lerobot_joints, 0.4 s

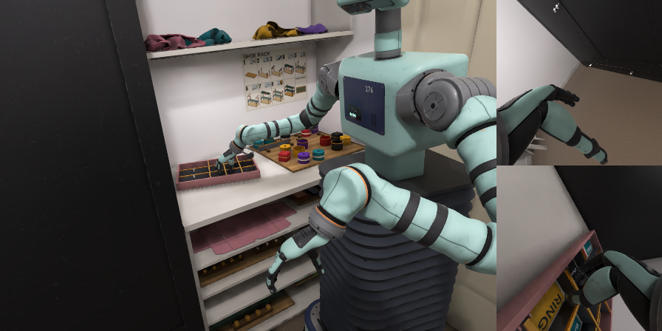R joints -2 49 1 101 42 -63 27, 426 -500 39, 2 -31 -95, 100 -1 3, 19, tips 12 24 105, 18 55 106, 3 56 106. L joints 10 55 -7 130 67 -98 68, 417 309 163, 0 0 -100, -100 0 0, 81, tips 13 10 103, 18 -89 104, 3 -90 105. Torso joints 271. Base. Camera 575 722 590, -19 -90 -40, -97 24 -9
{"right_j1.pos": -2.4, "right_j2.pos": 49.2, "right_j3.pos": 0.7, "right_j4.pos": 100.8, "right_j5.pos": 42.0, "right_j6.pos": -63.4, "right_j7.pos": 26.7, "right_grip.pos": 24, "right_thumb_x.pos": 12.2, "right_thumb_y.pos": 23.5, "right_thumb_z.pos": 104.8, "right_index_x.pos": 17.9, "right_index_y.pos": 55.2, "right_index_z.pos": 105.6, "right_middle_x.pos": 2.7, "right_middle_y.pos": 55.8, "right_middle_z.pos": 105.8, "left_j1.pos": 10.1, "left_j2.pos": 55.2, "left_j3.pos": -7.0, "left_j4.pos": 129.8, "left_j5.pos": 67.3, "left_j6.pos": -97.6, "left_j7.pos": 68.4, "left_grip.pos": 100, "left_thumb_x.pos": 12.7, "left_thumb_y.pos": 10.3, "left_thumb_z.pos": 103.3, "left_index_x.pos": 17.8, "left_index_y.pos": -89.0, "left_index_z.pos": 104.3, "left_middle_x.pos": 3.5, "left_middle_y.pos": -89.5, "left_middle_z.pos": 105.2, "t1.pos": 270.7, "forward.pos": 0.0, "left.pos": 0.0, "turn_left.pos": 0.0}

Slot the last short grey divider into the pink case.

{"right_j1.pos": -6.6, "right_j2.pos": 53.8, "right_j3.pos": 8.9, "right_j4.pos": 110.2, "right_j5.pos": 51.0, "right_j6.pos": -74.9, "right_j7.pos": 34.1, "right_grip.pos": 25, "right_thumb_x.pos": 12.3, "right_thumb_y.pos": 22.9, "right_thumb_z.pos": 104.8, "right_index_x.pos": 17.9, "right_index_y.pos": 55.7, "right_index_z.pos": 105.6, "right_middle_x.pos": 3.6, "right_middle_y.pos": 56.2, "right_middle_z.pos": 105.8, "left_j1.pos": 10.2, "left_j2.pos": 55.4, "left_j3.pos": -6.7, "left_j4.pos": 130.2, "left_j5.pos": 67.7, "left_j6.pos": -98.0, "left_j7.pos": 68.7, "left_grip.pos": 100, "left_thumb_x.pos": 12.7, "left_thumb_y.pos": 10.3, "left_thumb_z.pos": 103.3, "left_index_x.pos": 17.8, "left_index_y.pos": -89.0, "left_index_z.pos": 104.3, "left_middle_x.pos": 3.5, "left_middle_y.pos": -89.5, "left_middle_z.pos": 105.2, "t1.pos": 268.8, "forward.pos": 0.0, "left.pos": 0.0, "turn_left.pos": 0.0}
